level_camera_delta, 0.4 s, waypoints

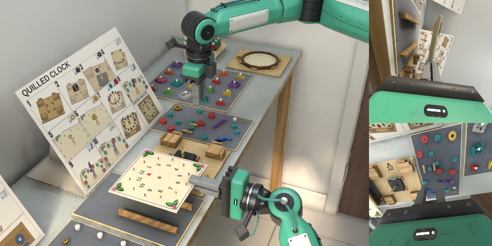R 24 649 1104, -1 100 0, 43 0 90, 23. L 6 687 794, -91 0 42, 0 -100 -1, 3. Base. Camera 768, -1 55 83, 100 3 0

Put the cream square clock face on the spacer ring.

R501500501 L549500645500500501497 B500500500
